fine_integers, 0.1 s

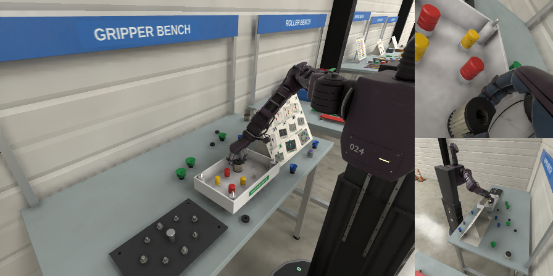R 181 -433 82, 0 0 -100, 97 -25 0, 37, tips 13 14 105, 20 64 105, 5 63 105, -8 36 47, -18 35 42. Base. Camera 691 189 635, -44 -76 -47, -86 51 -3
18119,-43256,8206,24785,19273,49,3687,1305,1401,10450,1989,6397,10485,541,6299,10502,-850,3571,4701,-1834,3514,4237,0,0,0

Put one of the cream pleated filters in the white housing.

18139,-43231,8181,24788,19271,55,2201,1405,2601,10250,1888,5797,10485,541,5799,10402,-897,3516,4760,-1777,3433,4304,-8,9,0
